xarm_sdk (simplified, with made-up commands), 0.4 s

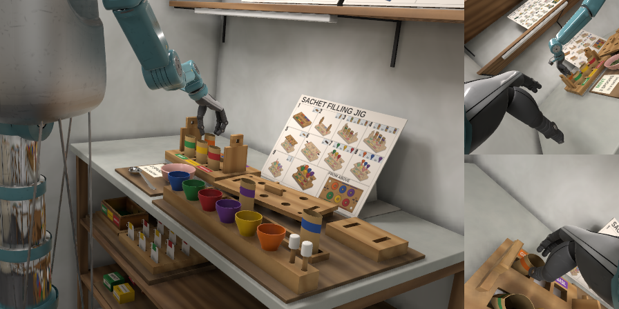R 574 -308 118, -1 1 -100, 72 -70 -1, 38, tips 15 20 125, 21 73 126, 4 73 125. L 465 101 231, 27 -44 -86, -45 73 -51, 96, tips 15 12 123, 21 -106 124, 4 -106 125. Base. Camera -1029 -821 495, 93 25 -26, 28 -96 7
right.set_servo_cartesian([573.9, -308.3, 118.4, -179.3, -0.3, 45.9])
right.set_gripper_position(336)
right.move_thumb(15.2, 20.4, 124.6)
right.move_index(21.4, 73.4, 125.7)
right.move_middle(4.1, 73.2, 125.1)
left.set_servo_cartesian([464.8, 101.2, 231.5, -149.0, 0.0, -148.5])
left.set_gripper_position(850)
left.move_thumb(15.1, 12.0, 123.1)
left.move_index(21.2, -105.7, 124.2)
left.move_middle(4.1, -106.2, 125.3)
base.move(0.0, 0.0, 0.0)

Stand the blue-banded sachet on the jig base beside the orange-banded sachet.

right.set_servo_cartesian([509.4, -328.9, 167.3, -179.0, 0.2, 46.4])
right.set_gripper_position(371)
right.move_thumb(15.2, 18.4, 124.6)
right.move_index(21.4, 75.4, 125.7)
right.move_middle(4.1, 75.2, 125.1)
left.set_servo_cartesian([464.5, 100.9, 231.5, -149.0, 0.0, -148.5])
